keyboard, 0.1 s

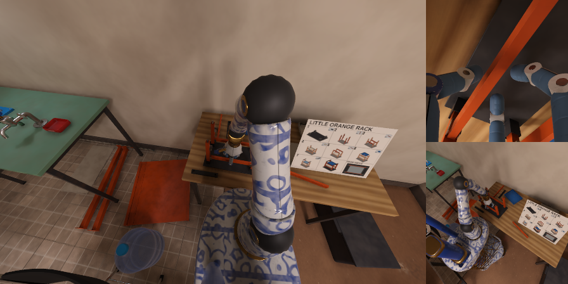R 101 706 396, -1 100 1, 17 0 99, 36, tips 0 -26 146, 22 13 146, -22 13 147. Base. Camera 1556, 0 81 58, 100 0 0

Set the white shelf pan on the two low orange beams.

> d2 r19 w1
